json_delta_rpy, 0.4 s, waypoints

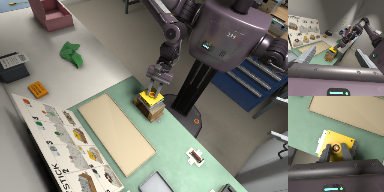R 457 -123 129, 46 8 -89, 17 -98 0, 28. L 432 287 344, 20 -98 -7, -93 -21 28, 110. Base. Camera 927 40 756, -55 -24 -80, -56 81 15

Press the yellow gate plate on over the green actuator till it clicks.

{"right": {"position": {"x": 0.2, "y": -0.1, "z": -8.6}, "grip": 0.00}, "left": {"position": {"x": -0.2, "y": 0.0, "z": 0.2}, "rotation": {"roll": 0.1, "pitch": -0.1, "yaw": 0.0}}, "base": {"forward": 0.1, "left": 0.1, "turn_left": 0.0}}
